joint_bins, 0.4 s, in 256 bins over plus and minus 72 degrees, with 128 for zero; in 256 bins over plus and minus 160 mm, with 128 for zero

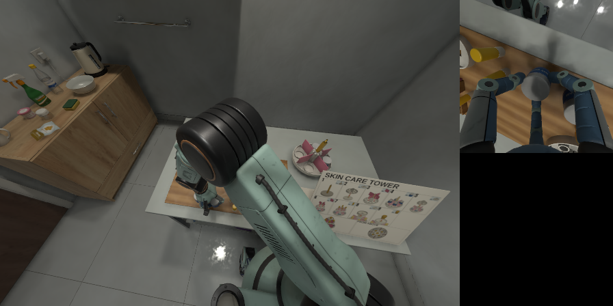R joints -56 48 110 -20 36 -4, 246 323 827, -1 -27 -96, 20 94 -27, 42, tips 0 -29 147, 26 15 147, -25 15 146. Torso joints 319. Base. Camera 39 220 1559, 55 8 -83, 14 -99 0

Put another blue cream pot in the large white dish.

128 127 128 128 129 128 49 128 128 128 128 128 128 128 128 128 128 128 128 128
